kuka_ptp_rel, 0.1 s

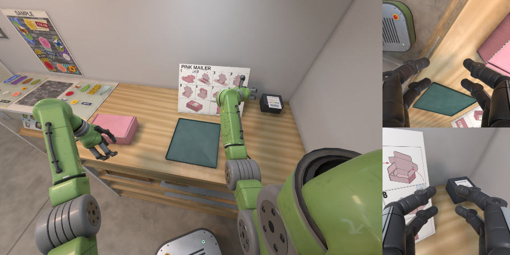R joints 16 2 59 49 112 71 -75, 645 -534 1037, 45 -81 -37, -80 -55 24, 28, tips 18 -22 146, 18 22 147, -18 22 147, -18 -22 147. L joints 7 -1 84 33 77 -150 -116, 552 190 984, 5 -24 -97, 100 5 4, 50, tips 18 33 147, 18 -33 146, -18 -33 146, -18 33 147. Torso joints 697. Base. Head -19 50. Camera 107 -25 1539, 61 -21 -77, -32 -95 0

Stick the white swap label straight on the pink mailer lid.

R: PTP_REL {A1 3.19, A2 0.82, A3 -1.58, A4 -1.27, A5 0.43, A6 -7.72, A7 -2.96}
R: GRIP(27.5)
L: GRIP(50.0)
